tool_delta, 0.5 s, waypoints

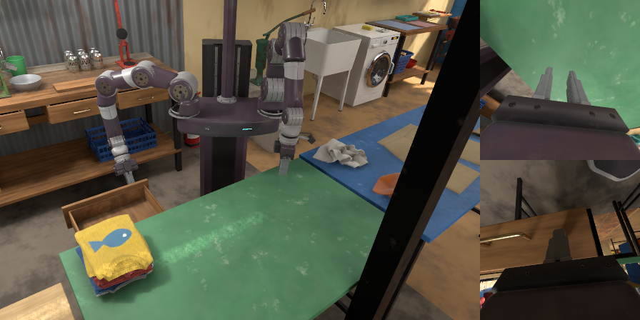R -429 983 1237, 37 78 -51, 81 0 59, 0. L 207 735 1081, -3 100 0, -4 0 -100, 30. Base. Camera 1709, 3 55 84, 100 -6 0

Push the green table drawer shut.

R465501529501499500504 L500500500500500500500
